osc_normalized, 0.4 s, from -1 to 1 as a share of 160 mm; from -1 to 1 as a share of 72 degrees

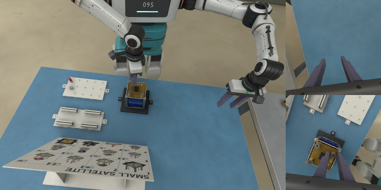R 399 -84 997, 0 0 -100, -100 -7 0, 27. L 559 350 989, 0 0 -100, -20 -98 0, 52. Base. Camera 834 -138 1603, -50 13 -86, 12 99 8

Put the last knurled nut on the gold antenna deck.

[-0.007, -0.051, 0.075, 0.000, 0.000, 0.090, 0.57, 0.000, 0.000, 0.000, 0.000, 0.000, 0.000, 0.19, 0.000, 0.000, 0.000]
